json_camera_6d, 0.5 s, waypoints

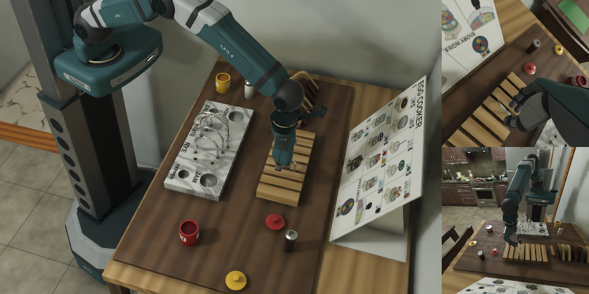R 179 19 1280, 18 12 98, -24 97 -7, 18, tips 15 30 125, 21 63 125, 4 63 125. Base. Camera 1066, 0 -68 -73
{"arm": {"position": [0.179, 0.019, 1.280], "rotation": [0.953, 0.221, -0.208, -0.241, 0.968, -0.074], "gripper": 0.018, "thumb": [0.015, 0.030, 0.125], "index": [0.021, 0.063, 0.125], "middle": [0.004, 0.063, 0.125]}, "base": [0.000, 0.000, 0.000]}

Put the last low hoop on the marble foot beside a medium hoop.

{"arm": {"position": [0.181, 0.030, 1.301], "rotation": [0.953, 0.221, -0.208, -0.241, 0.968, -0.075], "gripper": 0.008, "thumb": [0.015, 0.036, 0.125], "index": [0.021, 0.059, 0.125], "middle": [0.004, 0.058, 0.125]}, "base": [0.000, 0.000, 0.000]}
